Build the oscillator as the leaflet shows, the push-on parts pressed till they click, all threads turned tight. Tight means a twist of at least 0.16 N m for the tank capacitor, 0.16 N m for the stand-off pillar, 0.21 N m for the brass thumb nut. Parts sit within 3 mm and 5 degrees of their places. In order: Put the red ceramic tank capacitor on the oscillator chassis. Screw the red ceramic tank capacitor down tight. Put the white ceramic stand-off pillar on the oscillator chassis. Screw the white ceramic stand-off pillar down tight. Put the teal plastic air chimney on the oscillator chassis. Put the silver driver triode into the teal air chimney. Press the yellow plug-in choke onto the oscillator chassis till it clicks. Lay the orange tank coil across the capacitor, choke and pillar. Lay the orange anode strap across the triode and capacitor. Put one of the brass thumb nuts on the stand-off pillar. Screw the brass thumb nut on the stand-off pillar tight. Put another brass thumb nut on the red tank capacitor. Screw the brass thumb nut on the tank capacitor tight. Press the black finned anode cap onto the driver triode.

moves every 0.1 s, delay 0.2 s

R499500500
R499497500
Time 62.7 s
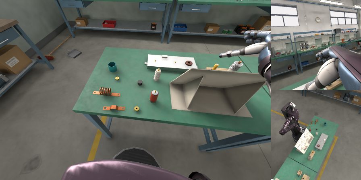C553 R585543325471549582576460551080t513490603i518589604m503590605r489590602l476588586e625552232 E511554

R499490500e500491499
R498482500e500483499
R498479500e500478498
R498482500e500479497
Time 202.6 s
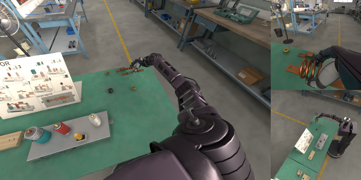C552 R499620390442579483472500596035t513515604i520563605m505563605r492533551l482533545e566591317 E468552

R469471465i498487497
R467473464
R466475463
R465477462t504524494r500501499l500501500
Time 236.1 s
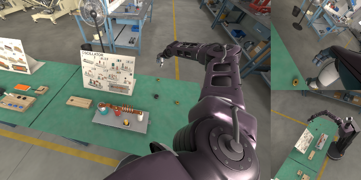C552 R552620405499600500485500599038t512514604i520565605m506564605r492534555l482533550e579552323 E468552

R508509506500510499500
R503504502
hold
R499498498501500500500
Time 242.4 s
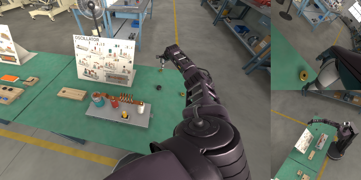C552 R557625410500600500503500600042t512502605i512576607m505537563r492534555l482533550e572580320 E468552

R501514498t500506500i500495500
R500514499i500495500
R499513499t500504500i500497500m500500499
R500512498t501507499i501493499m500500497r500500498l500501498
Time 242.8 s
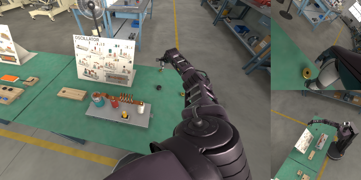C552 R558631409500600500503500600030t513510605i512568605m505537563r492534555l482533550e571582320 E468552

R500511498500500499500t500501500i500498500m500499500r499500500l501500500
R500509499t500498500i500502500m500500501r500500501l500500501
R499506499500500500500l500500501
R499505499i500502500
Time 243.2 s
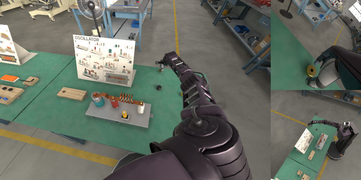C552 R558636409500600500503500600023t513515604i513564605m505536562r492534554l482533549e569584320 E468552

hold
hold
hold
Rt500506500i500495500
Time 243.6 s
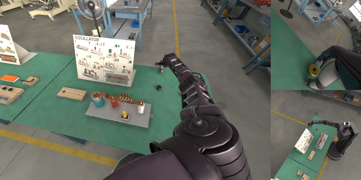C552 R558638409500600500503500600027t513512604i513567605m505537563r492534556l482533550e568584320 E468552

R499498499
Ri500495500
Rt500504500i500495500
Rt500504500
Rt500504500i500496500
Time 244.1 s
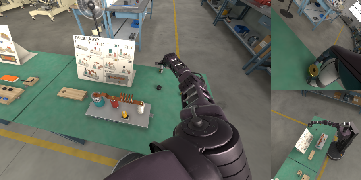C552 R558638410500600500503500600019t513517604i513562605m505537563r492534556l482533550e568584320 E468552

Rt500504500i500496500
Rt500499500i500495500
Rt500504499i500497499
Rt500509498i501493498m500500498r500500498l500500499
Rt501514497i502490497m500500497l501500498
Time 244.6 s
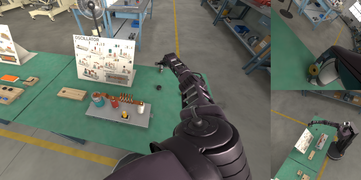C552 R558638410500600500503500600015t513519605i513558606m505537563r492534556l482533550e568584320 E468552

Rr500500497
R499492498i501489497m500500497l501500498
R498484498t501508498i500492498r500500498l500500498
R494476496500496500500t501505499i500495499m500500497r500500498l500500498
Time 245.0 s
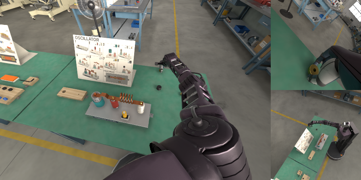C552 R558638409500600500503500600012t513522604i514557605m505537560r492534553l483533548e568584320 E468552

R487471493500492500500r499500498l500500498
R476469489500489500500m500500498l500501499
R466471485500486500500t500506499i501494499r500501499l500501499
R460475482500485500500t500508498i501492498m500500499r500501499
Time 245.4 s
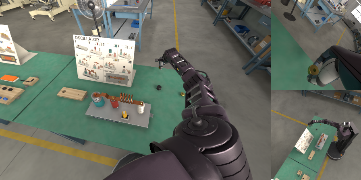C552 R554628408500600500496500600013t513521604i513558605m505537557r492534551l482533546e572582319 E468552

R457480480500485501500t500509498i501491498m500500498r500501498l500501499
R458484481499486501500t501510498i501490498l500501498
R461488482499486500500t501511497i501489497m500501498r500501498
R467492485500489500500t501512497
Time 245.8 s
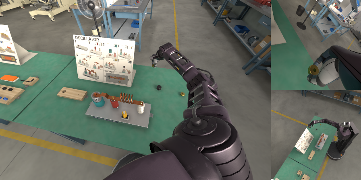C552 R538619401500600501476499597013t513522604i513557605m505537555r492535549l482535544e575581318 E468552

R475495489500492500500t501510497
R485496493500495501500t501507499i501494499
Rt501505499i501496499m500499501l500500501
Rt500505499m500499502r500500501l500499501
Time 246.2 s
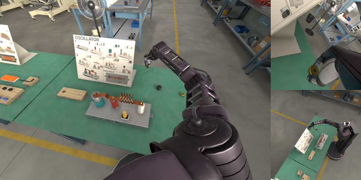C552 R526616396500600500462500593013t513522604i512557605m505538553r492536548l482535543e573581319 E468552

Rr500500502
Rl501499501
B500502498
B499509491
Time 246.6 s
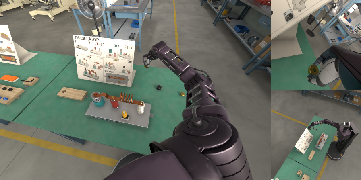C552 R525616395500600500462500592013t513521604i513558605m505537555r492536549l482534544e573581319 E468552

R499499499 B497518481
B496527471
B495536463
B494544454
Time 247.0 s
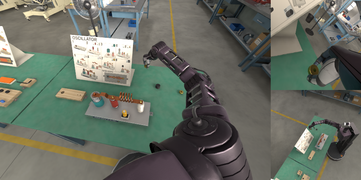C552 R525616395500600500462500592013t513521604i513558605m505537555r492536550l482534545e572581320 E468552

B494551447
B494557441
B494562436
B493564433
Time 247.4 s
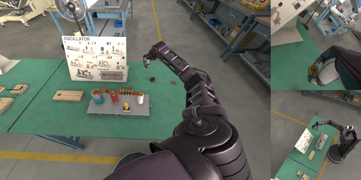C552 R525616395499600500462500592013t513521604i513558605m505537555r492536550l482534545e572581323 E468552

B493566430
B493568429
B494567430
B494566432
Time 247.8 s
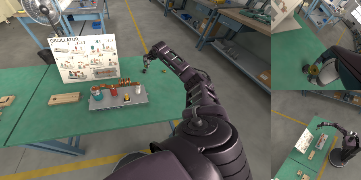C552 R525616395500600500462500592013t513521604i513558605m505537555r492536550l482534545e572581324 E468552

B494561436
B494557440
B494551446
B494543455
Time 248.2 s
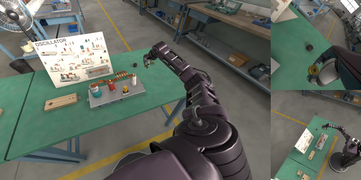C552 R526616396500600500462500592013t513521604i513558605m505537555r492536550l482534545e573581323 E468552

B495535463
B497527472
B498518481
B498509491
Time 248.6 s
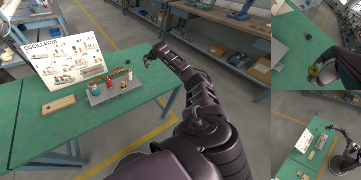C552 R526616396500600500462500592013t513521604i513558605m505537555r492536550l482534545e573581322 E468552

hold
hold
hold
hold
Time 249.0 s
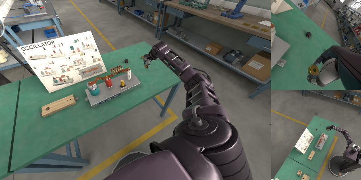C552 R526616396500600500462500592013t513521604i513558605m505537555r492536550l482534545e573581319 E468552

hold
hold
hold
R491497495500497500500
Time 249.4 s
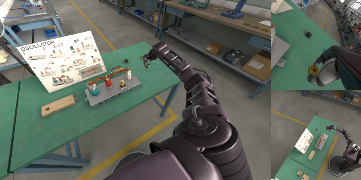C552 R525616395500600500462500592013t513521604i513558605m505537555r492536550l482534545e573581319 E468552

R482495490500494500500
R473489485500490500500
R467484482500488500500
R464478480500486500500e492493507
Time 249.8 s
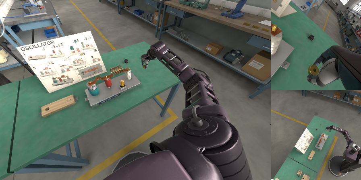C552 R521615393500600500456500590013t513521604i513558605m505537555r492536550l482534545e572582319 E468552

R462475480500485500500e493485510
R464476481500486500500t501505499i500494499m500500501e492483511
R466480482500487500500t501507499i501493499e491485510
R471489484500489500500t501506499i501494499m500500499r500500499e492489507
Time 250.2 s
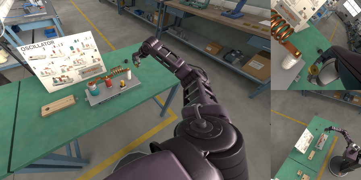C552 R506606385500600500439500579013t513521604i513558605m505537555r492536550l482534545e569579322 E468552

R479498488500492500500m500500499e494495504
R488501493500495500500t500505499m500500501r500499500
Rm500500501
hold
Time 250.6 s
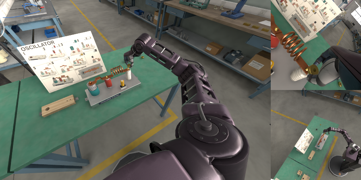C552 R496603380500600500429500570013t513522605i513558605m505537555r492536549l482534545e565574326 E468552

hold
R497501502
R494503505
R495502505
hold
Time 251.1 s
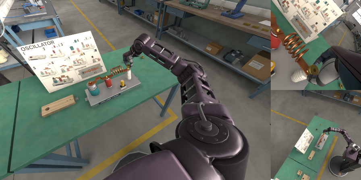C552 R495603380500600500428500570013t513521605i513558605m505537556r492535549l482534545e564575326 E468552

R499499499
hold
hold
R500500498
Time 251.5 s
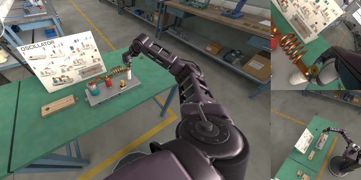C552 R494604382500600500428500570013t513521605i513558605m505537556r492535549l482534545e562575326 E468552

R500501498
R500502499
R499502499
R499503498
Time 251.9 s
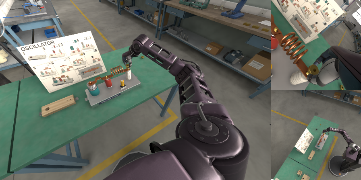C552 R494604382500600500428500570013t513521605i513558605m505537556r492535549l482534545e563575326 E468552

R499504498
R500504499
R500504499
R500504499
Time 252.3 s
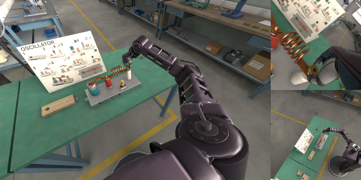C552 R493606381500600500428500570013t513521605i513558605m505537556r492535549l482534545e562576326 E468552

R499504499
R499504498
R500504499
R500504499
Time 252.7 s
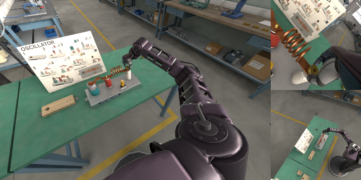C552 R493608382500600500428500570013t513521605i513557605m505537556r492535549l482534545e562577326 E468552

R499498499t501507499i500493499
Rm500500499r500501499
Rt501507498
R500499499i501494498
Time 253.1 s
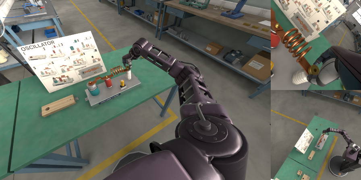C552 R493608382500600500428500570013t513521605i513557605m505537556r492535549l482534545e563577326 E468552

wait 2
R500499499t500504500i500497500
Rt499500500i500500501
Rt500498500i500502500
Rt500496500i500504500
Rt500494500i500506500m500500502r500500501l500500501
Rt500496500m500500504r500500503l500499502
Ri500502500m500500505r500498505l500498503
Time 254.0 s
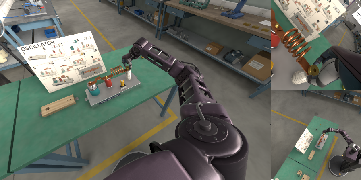C552 R493608382500600500428500570017t513519605i513559605m505537555r492536549l482534545e563577326 E468552

Rm500500505
R499499499500498500500r500499503l500500501
R500499499500494500500l500500501
R500499499500490500500m500500501r500500501
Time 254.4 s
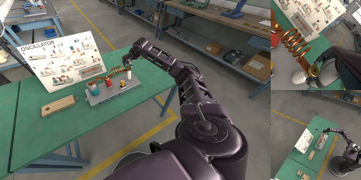C552 R493608382500600500428500570022t513515605i513564606m505537560r492534553l482532547e563577326 E468552

R500499499500487500500l500500501
R500499499500485501500r500500501l500500501
R500499499500484501500
R500499499500484500500
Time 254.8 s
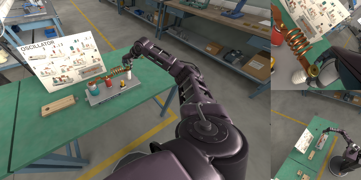C552 R494608382500600500420500560022t513515605i513564606m505537562r492534555l482532548e562576326 E468552

R500498498500484500500l500501501
R500498498500483500500
R500499499500484500500
R502499498500488500500e498493503
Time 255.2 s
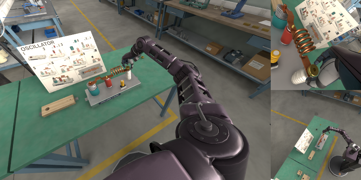C552 R494608382500600500408500540022t513515605i513564606m505537562r492534555l482532549e561576327 E468552

R508499497500494500500
R513498499
R512499503
R513499506
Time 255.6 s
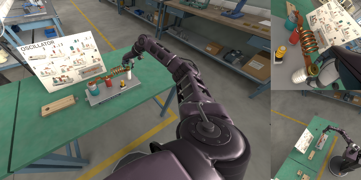C552 R495608381499600500403499524023t513515605i513564606m505537562r492534556l482533550e560574327 E468552

R516500504i500492499
R517500496i501490499
R515499485500500499500i502487499
R506499477i503487499
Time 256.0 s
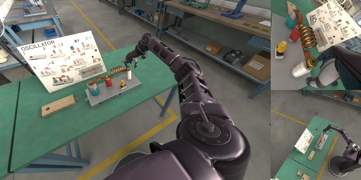C552 R500607383499600500403499523027t513515605i511572606m505537562r492534556l482533550e562573327 E468552

R493499473i503489499e513499495
R483499482i501498500
R478500496i500504501
R482500508i499506501
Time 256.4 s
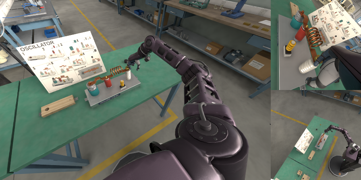C552 R502607377500600500403500523020t513515605i513558604m505537562r492534556l482533550e568573325 E468552

R492500516
R502499517
R508499516i498501500
R513500511
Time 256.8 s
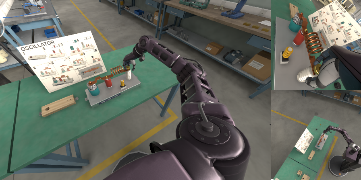C552 R496607378500600499403500523022t513515605i514563605m505537562r492534556l482533550e563574327 E468552

R517500505i499493500
R518500496i500491500
R515500485i501488499
R507499478i503486499
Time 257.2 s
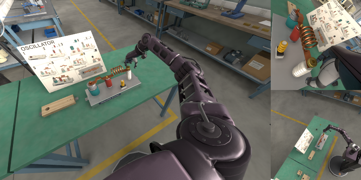C552 R500607383500600500403500523026t513515605i511572605m505537562r492534556l482533550e562573327 E468552

R494499472i503486499
R483498477i502494499
R477500494i500501500
R481501509i500505501
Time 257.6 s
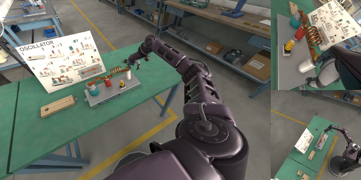C552 R502607377500600500403500524020t513515605i513559604m505537562r492534556l482533550e568573324 E468552

R492501516i499506501
R503499517
R509499516i498503500
R513500512i498497500
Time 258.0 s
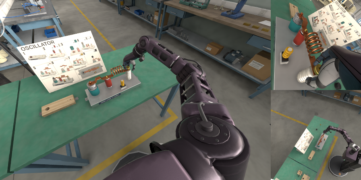C552 R496608378500600499403500523021t513515605i514562605m505537562r492534556l482533550e563574327 E468552

R517500505i499494500
R518499495i500491500
R516499485i501489500
R507499478i503487499
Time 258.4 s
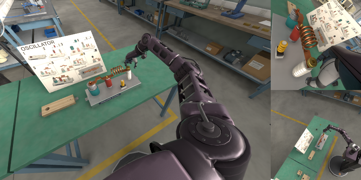C552 R500608383499600500403500523026t513515605i511571605m505537562r492534556l482533550e562573327 E468552

R494499472i503486499
R482499476i502492499
R477500494i501500500
R482501509i500505501
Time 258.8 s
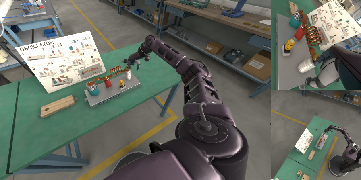C552 R502608377500600500403500524020t513515605i513559605m505537562r492534556l482533550e568574324 E468552

R493501516i499506501
R503500517
R508499516i498503500
R513500512i498497499
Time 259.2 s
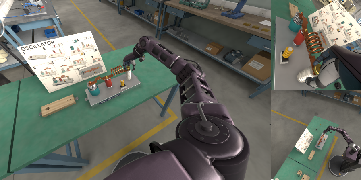C552 R496608378500600499403500523021t513515605i514562605m505537562r492534556l482533550e563575327 E468552

R517500505i499494499e509496498
R518499495i500491499e517496495
R515499485i501489500
R506499478i502487500
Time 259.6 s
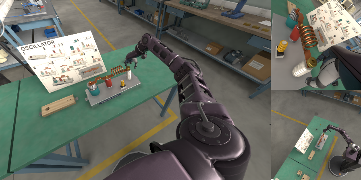C552 R500608383500600500403500523026t513515605i511571605m505537562r492534556l482533550e562573327 E468552

R494499472
R483498477i502494499
R477500493i501500500
R481501508i500504500
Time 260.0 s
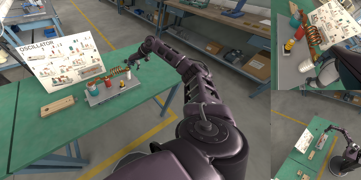C552 R502608377500600500403500524020t513515605i512559605m505537562r492534556l482533550e568573324 E468552

R493501516
R503499517i500504501
R509499516i499502500
R513500512i498497500
